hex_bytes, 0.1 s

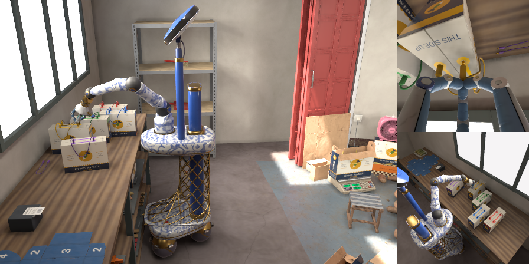R -854 810 2305, -55 83 11, -58 -28 -76, 0, tips 0 -9 133, 7 5 134, -4 2 133. Base. Camera 1039, 0 36 93, 100 1 0

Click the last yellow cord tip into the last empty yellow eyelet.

800800800800800800FFF80080F7F27E57F37E581C7F47E5800800800
